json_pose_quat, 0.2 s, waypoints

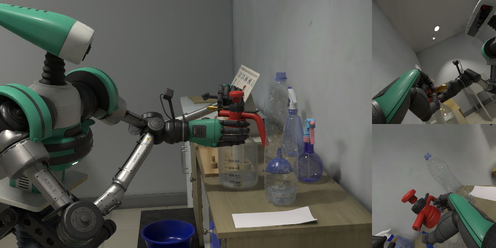R 545 140 1037, 52 84 -14, 85 -52 7, 79, tips 15 0 125, 21 94 125, 4 94 125, -13 95 122, -27 96 107. L 485 241 1062, -2 -88 -47, -10 47 -88, 0, tips 18 -35 106, 19 -54 108, 7 -44 64, -10 -42 58, -22 -41 52. Base. Camera 806 -1167 1331, -29 94 -21, 96 28 -5
{"right": {"position": [0.545, 0.140, 1.037], "rotation": [0.297, -0.647, -0.390, -0.583], "gripper": 0.079, "thumb": [0.015, 0.000, 0.125], "index": [0.021, 0.094, 0.125], "middle": [0.004, 0.094, 0.125], "ring": [-0.013, 0.095, 0.122], "little": [-0.027, 0.096, 0.107]}, "left": {"position": [0.485, 0.241, 1.062], "rotation": [0.034, 0.041, -0.856, 0.515], "gripper": 0.000, "thumb": [0.018, -0.035, 0.106], "index": [0.019, -0.054, 0.108], "middle": [0.007, -0.044, 0.064], "ring": [-0.010, -0.042, 0.058], "little": [-0.022, -0.041, 0.052]}, "base": [0.000, 0.000, 0.000]}

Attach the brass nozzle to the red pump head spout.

{"right": {"position": [0.547, 0.143, 1.038], "gripper": 0.080, "thumb": [0.015, -0.001, 0.125], "little": [-0.028, 0.096, 0.107]}, "left": {"position": [0.485, 0.241, 1.063], "thumb": [0.018, -0.039, 0.105], "index": [0.020, -0.050, 0.105], "middle": [0.006, -0.044, 0.065], "little": [-0.021, -0.041, 0.052]}}
